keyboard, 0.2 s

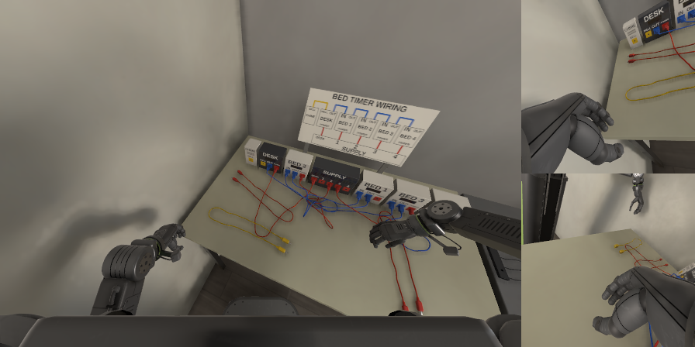R 415 616 190, 0 99 -12, -99 2 13, 26, tips 13 20 104, 18 58 105, 3 59 105, -10 59 102, -23 60 92. L -261 581 193, 14 99 2, 17 0 -99, 28, tips 13 -19 104, 17 -60 105, 3 -59 105, -11 -60 102, -23 -62 91. Base. Head 0 50. Camera 703, 0 77 64, 100 0 0

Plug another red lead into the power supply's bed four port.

R> d4 r1 s20 q6 L> x1
